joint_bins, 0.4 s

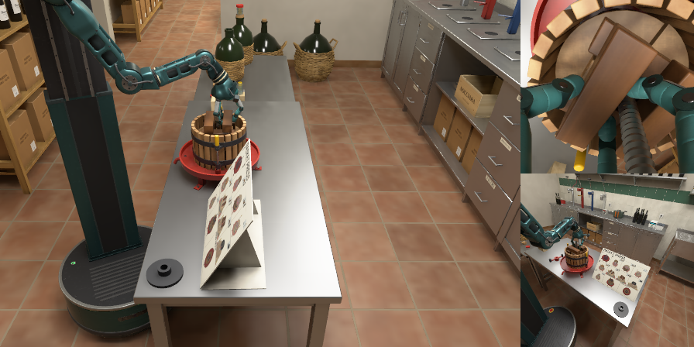R joints -82 22 85 -11 -69 -163, 169 479 231, -1 -1 -100, -43 -90 1, 42, tips 0 -33 152, 24 14 152, -24 14 152. Torso joints 829. Base. Camera 1530 -63 982, -73 38 -57, 44 90 2

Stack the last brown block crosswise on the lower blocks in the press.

128 128 125 128 131 128 47 128 128 128 128 128 128 128 128 128 128 128 128 128
